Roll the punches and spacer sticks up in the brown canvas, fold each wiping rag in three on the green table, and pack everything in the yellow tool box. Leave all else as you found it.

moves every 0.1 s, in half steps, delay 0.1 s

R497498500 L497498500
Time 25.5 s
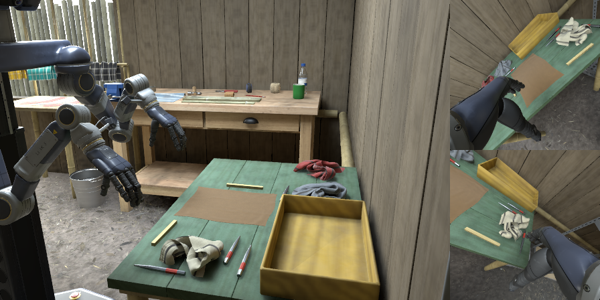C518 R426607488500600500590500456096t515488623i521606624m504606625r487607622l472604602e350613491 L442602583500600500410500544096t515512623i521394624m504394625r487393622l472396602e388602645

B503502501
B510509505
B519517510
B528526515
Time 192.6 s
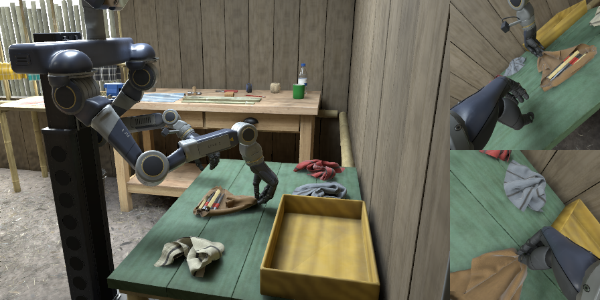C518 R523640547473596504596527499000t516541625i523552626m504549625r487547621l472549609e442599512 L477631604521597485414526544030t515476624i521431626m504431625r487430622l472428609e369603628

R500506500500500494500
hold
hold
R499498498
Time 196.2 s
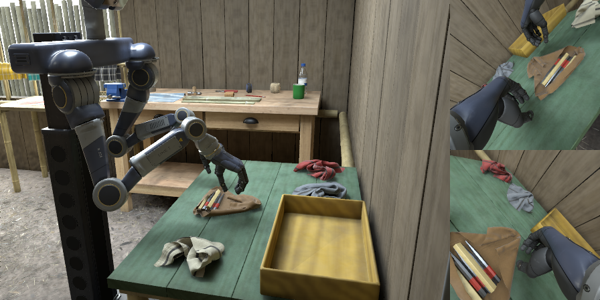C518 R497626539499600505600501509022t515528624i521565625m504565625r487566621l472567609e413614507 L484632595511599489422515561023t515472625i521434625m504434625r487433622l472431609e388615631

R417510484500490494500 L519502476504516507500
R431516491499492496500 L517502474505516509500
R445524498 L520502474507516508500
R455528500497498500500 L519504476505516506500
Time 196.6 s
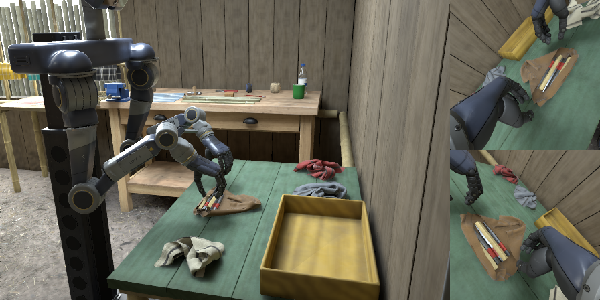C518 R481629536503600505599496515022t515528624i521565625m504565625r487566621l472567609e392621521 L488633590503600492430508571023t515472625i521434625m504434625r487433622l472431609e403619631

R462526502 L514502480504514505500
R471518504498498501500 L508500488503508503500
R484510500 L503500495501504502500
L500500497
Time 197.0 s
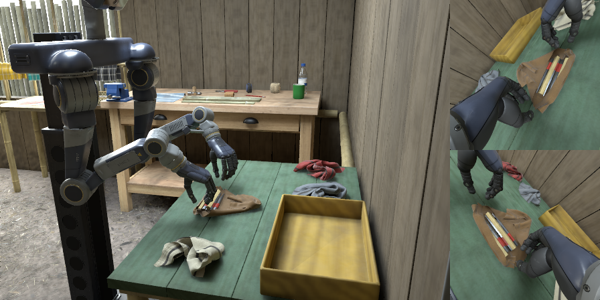C518 R474634536503600504599496516022t515528624i521565625m504565625r487566621l472567609e380620536 L491634586499600495436503577023t515472625i521434625m504434625r487433622l472431609e413621631

R497500500
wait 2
Ri500499500l500499500 Lt500498499r500502500l500501500
R498500501t500503500r500499500 Lt500496499l500503500
R498502501497498500500t500508498i500496499m500498499 L497502500502500496500t501491498i500503500m500501500
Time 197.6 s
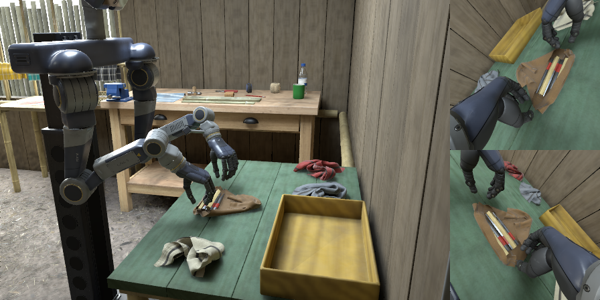C518 R474634536503600504599496516022t515528624i521565625m504565625r487566621l472567609e380620536 L491634586499600495436503577023t515472625i521434625m504434625r487434622l472431609e413621631

R498508504494496500500t500502500i500499500m500499500 L495508497506500492500t500499500i501500500m500500501
R497514505493496498500t500499500 L493514495511500488500t500494498i500503499m500502499
R497520505490494498500t500496501m500500501 L492520494512500484500t499502501i500501500m500501500
R495522504490494498500 L493522495512500484500t500496499i500503499m500502499
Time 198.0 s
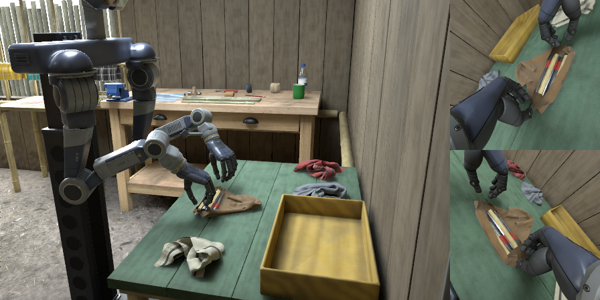C518 R474635537503600501598497518017t515532624i521563625m504564625r487565621l472567609e379619537 L491636585504600500437503577017t516467623i521435625m504434625r487435622l472434609e410620631

R497520503493496498500 L495522497509500489500t501492498i500505499m500502500
R498518501 L496520498t500504501i500499501m500501501
R498516501 L499516498m500500501
R498512501 L500512500i500497501
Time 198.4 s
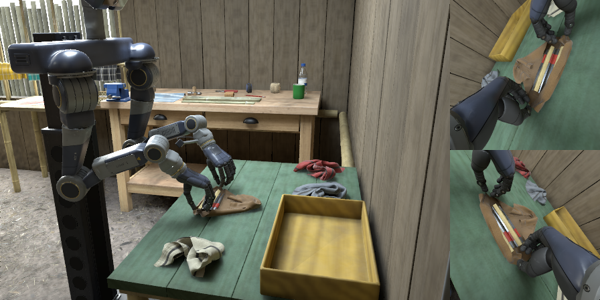C518 R474641537504600496598497521019t515530624i521563625m504564626r487565621l472567609e375618541 L490641585512599506437503577012t516464623i521438625m504436625r487435622l472434609e405620633

R498506501 L498508501
R498502501
L497500500
hold
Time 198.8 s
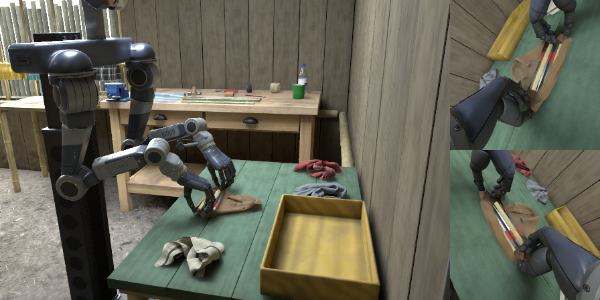C518 R474642537504600496598497521019t515530624i521563625m504564626r487565621l472567609e375618541 L490642585512599506437503577018t515470624i521436625m504436626r487435622l472434609e404619633

hold
hold
Rt500504500i500496500m500495500r500496500l500496500 Lt500495500i500504500m500505500r500505500l500504500
Rt500505500i500495500r500495500l500495500 Li500505500r500506500l500505500
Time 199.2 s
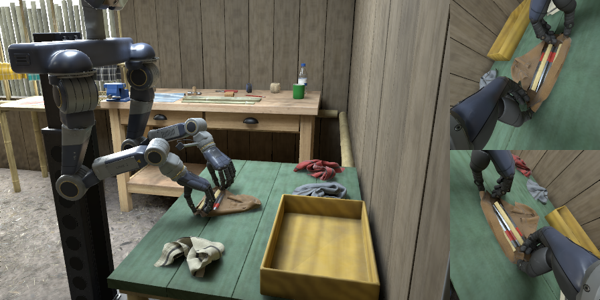C518 R474642537504600496598497521019t515530624i521563625m504564626r487565621l472567609e375618541 L490643585512599506437503577018t515470624i521436625m504436626r487435622l472434609e404619633

Ri500495500m500494500l500495500 Lt500495500i500505500m500506500r500506500l501505500
Rt500504500i500495500m500494500r500495500l500495500 Lt500495500i500505500m500506500r500506500l501505500
Rt500504500i500495500m500494500r500495500l500495500 Lt500496500i500505500m500506500r500506500l500505500
Rt500504500i500495500m500494500r500495500l500495500 Lt500496500i500505500m500506500r500506500l500505500
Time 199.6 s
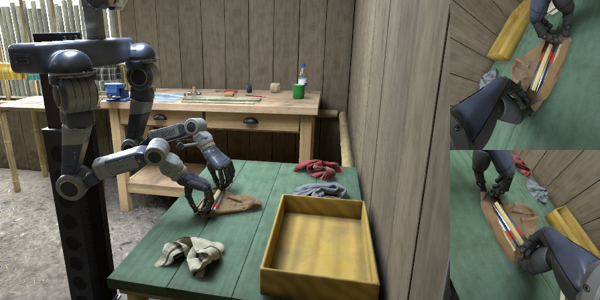C518 R474642537504600496598497521008t515535624i521558626m504558626r487559621l472561609e375618541 L490642585512599506437503577007t515464624i521442625m504443626r487442622l473440609e404619633

Rt500504500i500494500m500494500r500495500l500495500 Lt500495500i500505500m500506500r500506499l500505500
Rt500504500i500494500m500494500r500495500l500495500 Lt500495500i500506500m500506500r500506499l500505500
Rt500504500i500494499m500494499r500495500l500495500 Lt500495500i500506499m500505499r500505500l500505500
Rt500505500i500495498r501495500l501495500 Lt500494499i500507498l500505500
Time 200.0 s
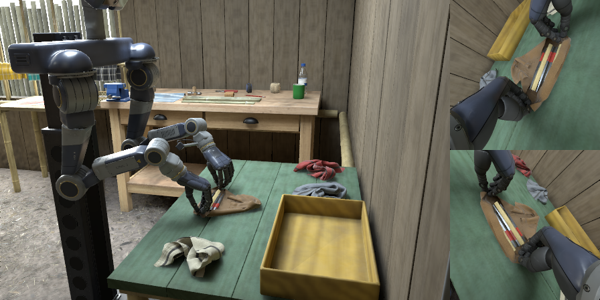C518 R474642537504600496598497521000t515539624i521552626m504550626r487553622l472554609e375618541 L490642585512599506437503577000t515460625i521447626m504450626r487450621l472446609e404619633

Rt500506500r501496500 Li500504498
Rt500507499 Lt501491496i499505498m500503498
Ri499498499 Lt502483493i498509496m501505497
Rt501513495i499493498m501496498 Lt503479491i498512496m501507497
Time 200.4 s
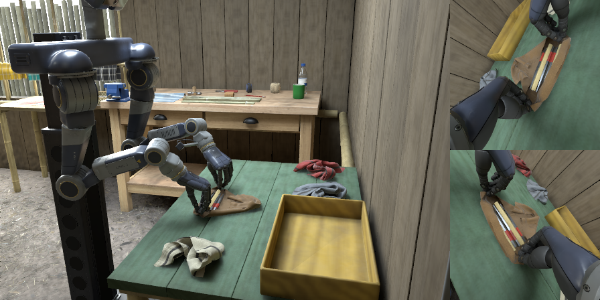C518 R474642537504600496598497521000t515541626i522551626m504547626r488548622l473549609e375618541 L490642585512599506437503577000t515458625i522449625m504452626r487453622l472451609e404619633

Rt502519492i498489496m501494497
Rt502521491i498487495m501493497
Rt502520491 Lt503481492i499513495
hold
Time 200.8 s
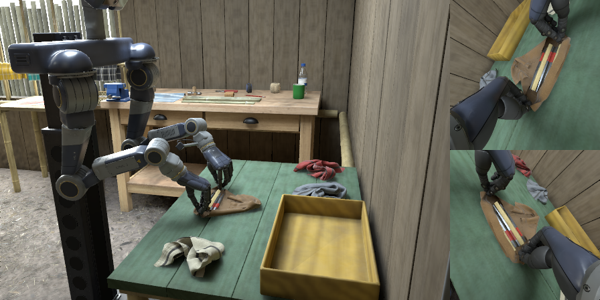C518 R474642537504600496598497521000t514544624i520552626m504547626r488547622l473549609e375618541 L490642585512599506437503577000t514456624i522450625m504453626r487453622l472451609e404619633

Ri499486494m500494496
hold
Lt503480492
hold
hold
hold
Li498512495
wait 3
L498498501
R499496498 L498496501500498500500
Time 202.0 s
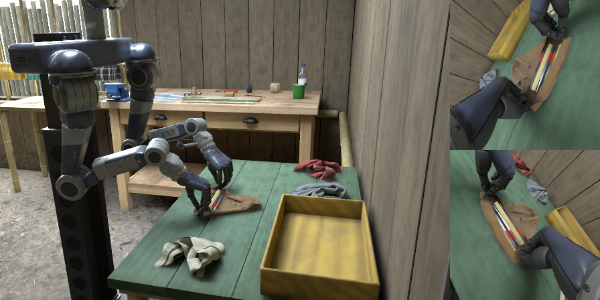C518 R474642537504600496598497521000t514544624i520552626m504547625r488547622l473549609e375618541 L490642585512599506437503577000t514456624i521450626m504453626r487453622l472451609e404619633

R497492497500504500500 L498490501498494501500
R496486495502508499500 L496484501497490503500
R495480494503510500500e502498506 L494480502495484504500
R496476493503514500500e507500502 L493476504494480505500
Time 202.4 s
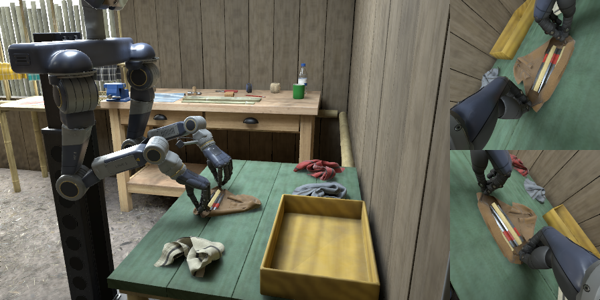C518 R473640537504600497598496518000t514544624i520552626m504547625r488547622l473549609e375618541 L490640585511599505432503574000t514456624i521450626m504453626r487453622l472451609e404619633

R496474490503514500500 L493474504494480505500
R495476491506512500500 L493474504494480505500
R496480493504512502500t501500500i501497499m500501500r500502500l500501500 L494478502495484504500t501501500i500500499m500497499r500496500l500496500
R496482495503510500500i501498499m500503500r500504500l500504500 L494482502497488503500
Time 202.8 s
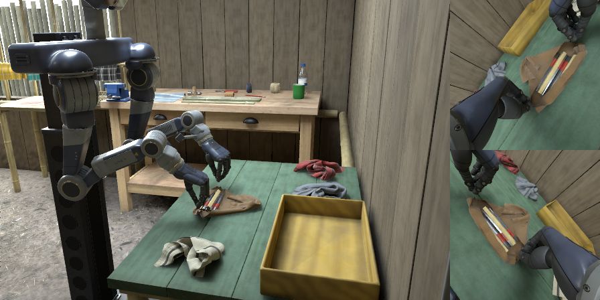C518 R473634535503600500600497507000t514544624i520552626m504547625r488548622l473549609e377619540 L488634586506600502421504561000t514456624i521449626m504452626r487452622l472451609e405620633

R497488497t501502499i501497499 L496488501498492501500t501500500
Rt501505498i500496498m500501499 L497494500498496501500t501492497i499505498m500501499
Rt501503499i499496499 Lt501495499i499504499m500501500
Rt500504499i499496499
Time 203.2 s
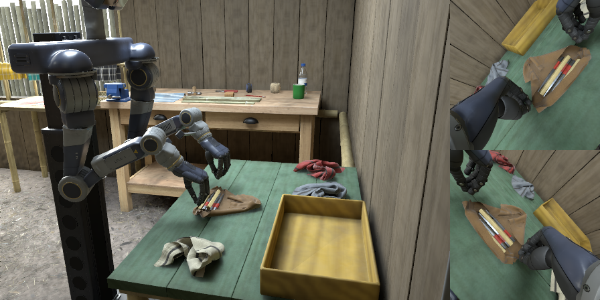C518 R473633534504600500600496504000t515543624i522552626m504550625r488551622l473553609e377619540 L488633586505600501419504558000t514456624i521448626m504450625r487449622l472447609e405620633

Li500504499
Rt501503499 Lt501498499i500503499
Rt501503499
Rt501502499i500497499 Li500503499
hold
Rt500503499
Lt501497499
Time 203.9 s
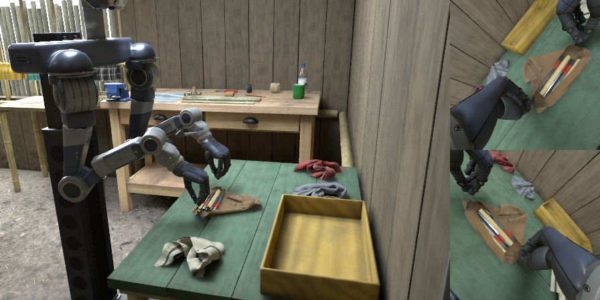C518 R473633534504600500600496505000t515543624i521552626m504550625r488551622l473553609e377619540 L488633586505600501419504558000t514457624i522448626m504450625r487449622l472447609e406620633

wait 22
Ri500498499
hold
Li500502499
Rt500503498i500497499
hold
Lt500497498
Rt500503499
